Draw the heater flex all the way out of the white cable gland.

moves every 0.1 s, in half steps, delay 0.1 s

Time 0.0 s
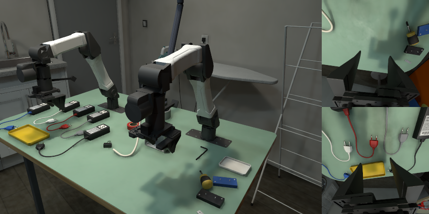C522 R385602509501600501581499441075 L504602422500600501581501441075

hold
L499498503498504501500
L499494510495510503500
L497486521489520509500
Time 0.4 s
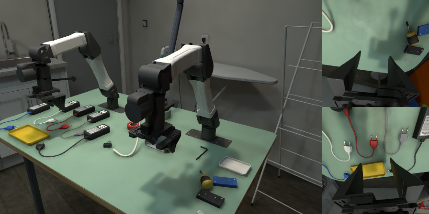C522 R385602509501600501581499441075 L504602422500600501580501440075

L493474538484534515500
L488464548478546521500
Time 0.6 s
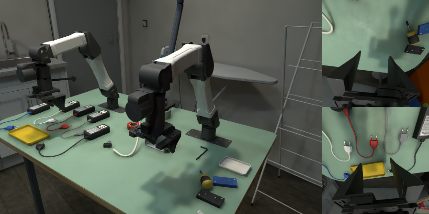C522 R385602509501600501581499441075 L504602423498600499578501437075

L487460554477554524500
L489464557479556527500
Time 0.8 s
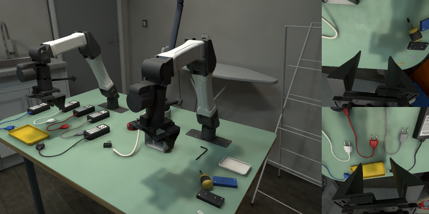C522 R385602509501600501581499441075 L503599427492600494569501428075

L490468559482556528500
L489470561487558527500
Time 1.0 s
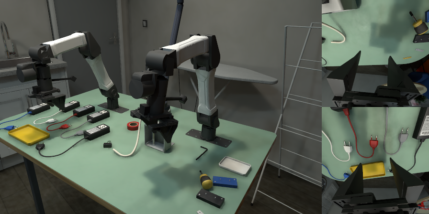C522 R385602509501600501581499441075 L502596431483598489557501418075

L487470561487558527470
L486472564489558528500
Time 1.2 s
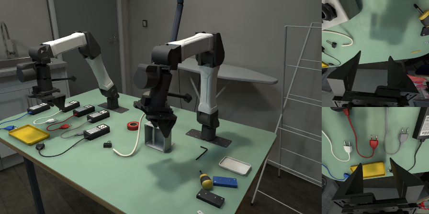C522 R385602509501600501580499441075 L501593436474596489542501409075

L485474566492558529500
L485476569495560529500
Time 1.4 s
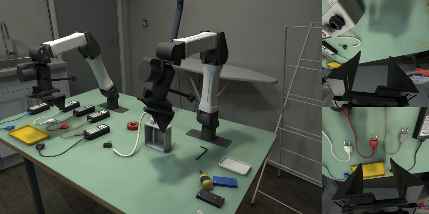C522 R385602509501600501581499441075 L500591441465593491526500404075

L486478571498560530500
L485480573501560528500
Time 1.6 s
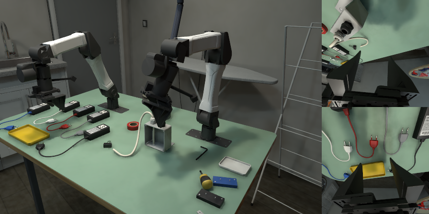C522 R385602509501600501581499441075 L499588447456590496509500400066

L484482579503560527500
L483486582506560525500
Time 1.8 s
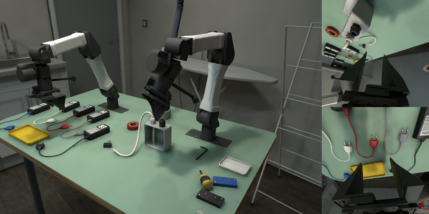C522 R385602509501600501581499441075 L498587452449586504492500400045

L484492583507556522500
L487496577506550517500
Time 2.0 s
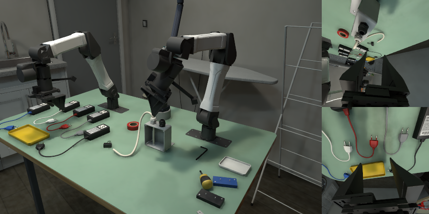C522 R385602509501600501581499441075 L496585459444582515475500403045

L489500569507542515500
L491502553506532510500
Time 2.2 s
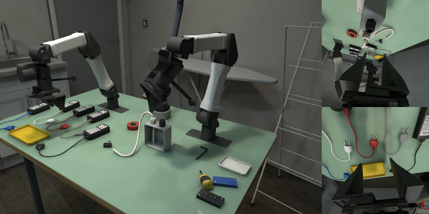C522 R385602509501600501581499441075 L494585465443578525460500408045

L494504542504522507500
L497502528502514503500
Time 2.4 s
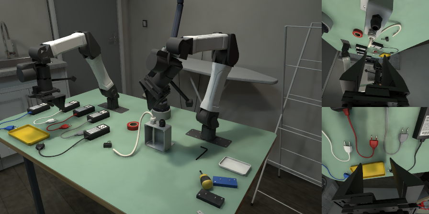C522 R385602509501600501581499441075 L493585470443576532451500413045

hold
hold
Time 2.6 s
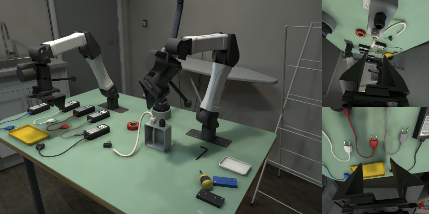C522 R385602509501600501581499441075 L493585472444575535448500415045

L503500508
hold
L498508511
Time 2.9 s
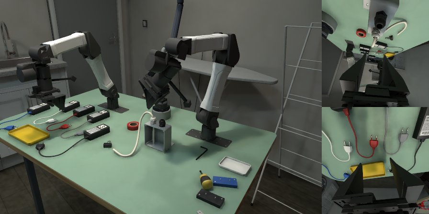C522 R385602509501600501581499441075 L493585472444575535447500415045

L492520517
L485534524
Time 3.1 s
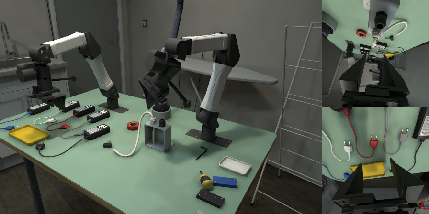C522 R385602509501600501581499441075 L492586473444575535447500416045

L479544527
L477548527
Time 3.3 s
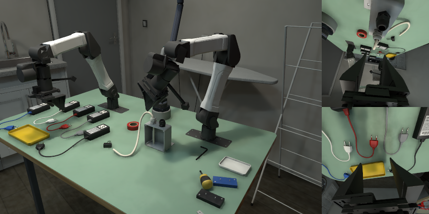C522 R385602509501600501581499441075 L491589475444574536446500416045

L479546523
L483538518
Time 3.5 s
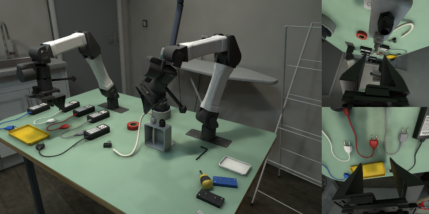C522 R385602509501600501581499441075 L489593477444574536446500416045

L490528514
L494518509500500500500
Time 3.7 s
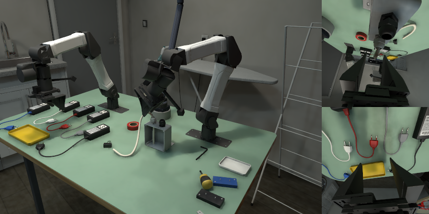C522 R385602509501600501581499441075 L487596479444574536446500416045

hold
hold
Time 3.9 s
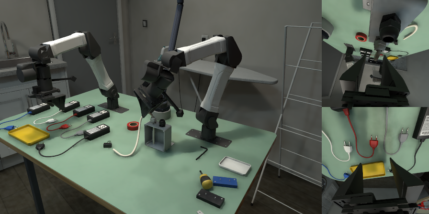C522 R385602509501600501581499441075 L487597479444574536446500416045

L501504502500500500460
L501504502500500500460
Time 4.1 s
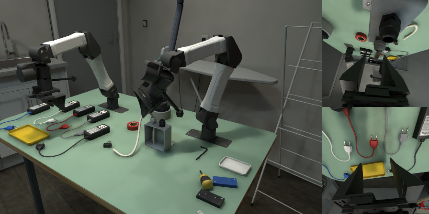C522 R385602509501600501581499441075 L487597479444574536446500416044

L501504502500500500466
hold
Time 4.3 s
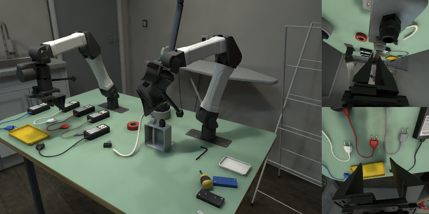C522 R385602509501600501581499441075 L487597479444574536446500416007

hold
hold
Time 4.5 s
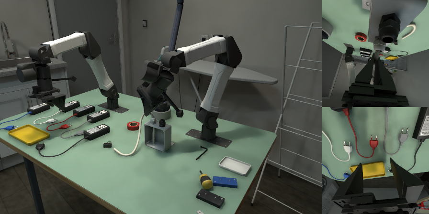C522 R385602509501600501581499441075 L487597479443574536446500416007

L501498502
L501490502500500500500
L501476502497500502500
L501456502495500503500
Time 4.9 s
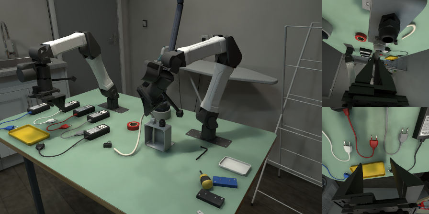C522 R385602509501600501581499441075 L487597479444574536446500416007

L500434500493500504500
L500418500492500505500
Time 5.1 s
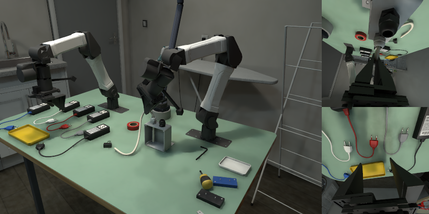C522 R385602509501600501581499441075 L486594479443574535446498416007

L501410502490500506500
L502408503490500506500
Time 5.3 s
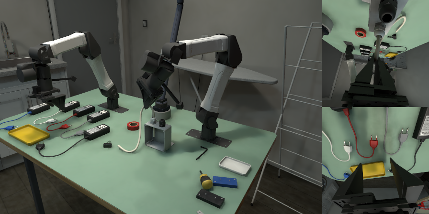C522 R385602509501600501581499441075 L486587479442575533446495416007

L504406502491500508500
L504404502491498508500
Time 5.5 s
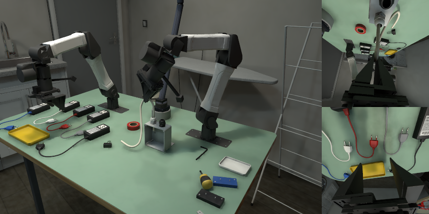C522 R385602509501600501581499441075 L486580479441575531446492417007

L501408502490498506500
L499418503492500505500
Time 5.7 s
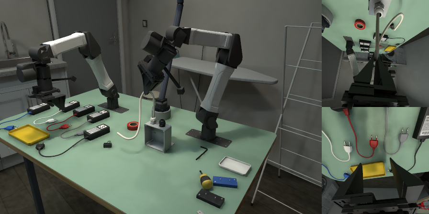C522 R385602509501600501581499441075 L486572479439574529446488417007

L498436501493500504500
L501456502495500503500
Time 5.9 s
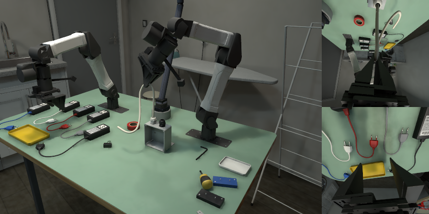C522 R385602509501600501581499441075 L486565479437573527446485417007

L501474502
hold
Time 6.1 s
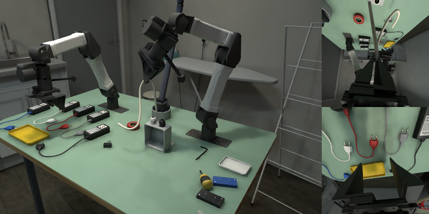C522 R385602509501600501581499441075 L487562479437573526446483417007

hold
hold
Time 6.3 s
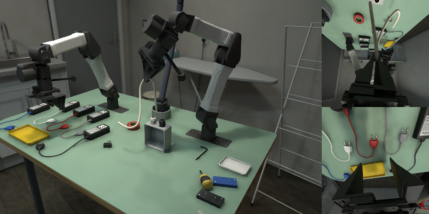C522 R385602509501600501581499441075 L487561479437573526446483417007

L491494487
L486496471499498498500
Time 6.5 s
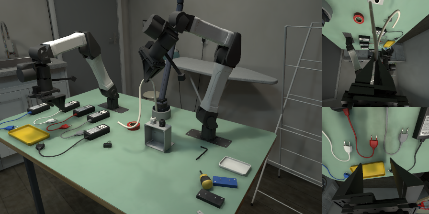C522 R385602509501600501581499441075 L487561479437573526446483417007

L473500443498498497500
L466506420496498493500
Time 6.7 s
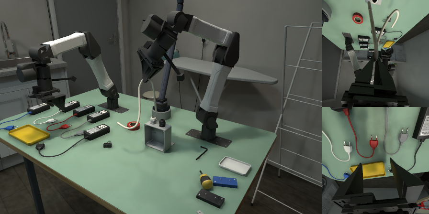C522 R385602509501600501581499441075 L485561476438574525447483417007

L459522405494498487500
L460544407493498481500
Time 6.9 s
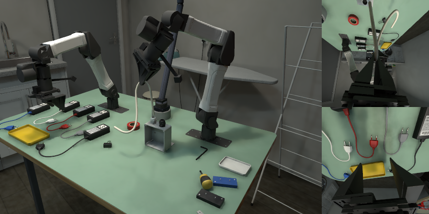C522 R385602509501600501581499441075 L482562469439576524447483417007

L468570423490496473500
L478592440485494465500
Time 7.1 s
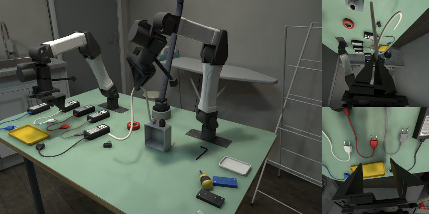C522 R385602509501600501581499441075 L479566462444580522446485417007

L489604457482494461500
L494614473480496458500
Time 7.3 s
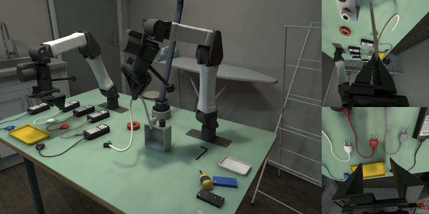C522 R385602509501600501581499441075 L477574457452586517447487416007

L498620489483496454500
L498620497483496454500
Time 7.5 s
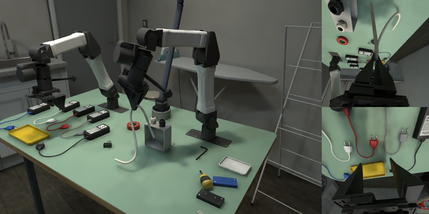C522 R385602509501600501581499441075 L477583455463592511446489416007

L497618502484496456500
L494618506484496456500
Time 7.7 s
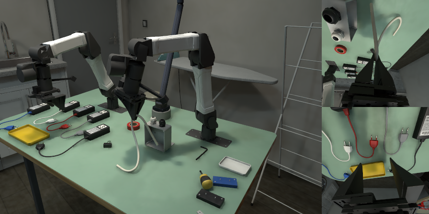C522 R385602509501600501581499441075 L477593455475597506446492416007

L484614512483498459500
L475610516484498460500
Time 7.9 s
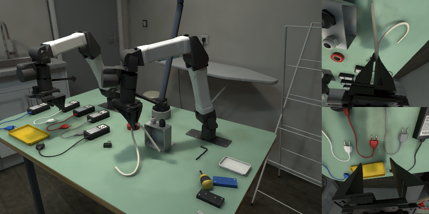C522 R385602509501600501581499441075 L476602455488599502446495416007

L471596521487500465500
L466580521489500471500
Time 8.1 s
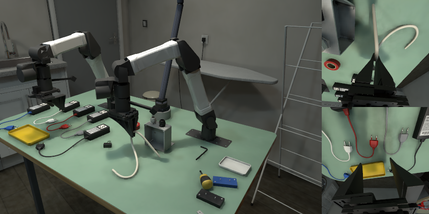C522 R385602509501600501581499441075 L474612457499600498446498416007

L467558519490500480500
L470546517491500487500
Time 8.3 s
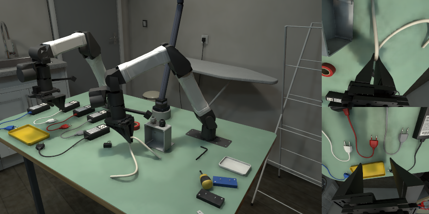C522 R385602509501600501580499441075 L471618459507600495446499416007

L477534512495500489500
L483526511
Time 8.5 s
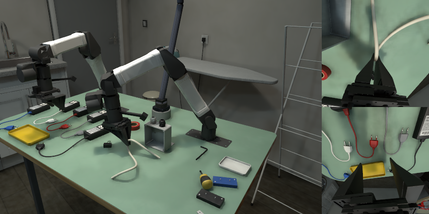C522 R385602509501600501581499441075 L470621460511599492446499416007

L487520509
hold
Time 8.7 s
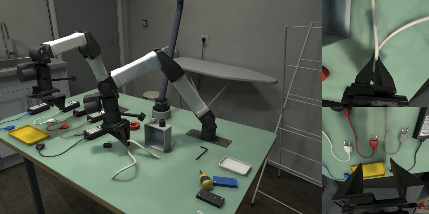C522 R385602509501600501581499441075 L469622460513599491446500416007

hold
hold
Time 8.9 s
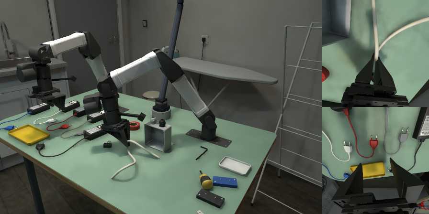C522 R385602509501600501581499441075 L469622460514599491446500416007

L488514503500500500528
hold
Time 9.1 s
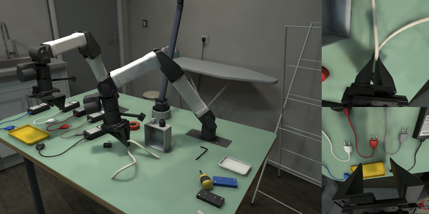C522 R385602509501600501581499441075 L469622460514599491446500416009

hold
L490506504
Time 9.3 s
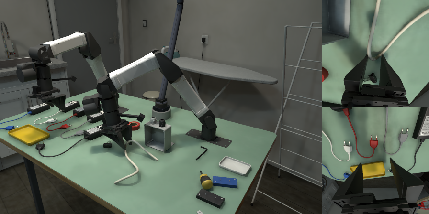C522 R385602509501600501581499441075 L469623460515599491446501416035

L490500504502500506540
L488490503504500510500
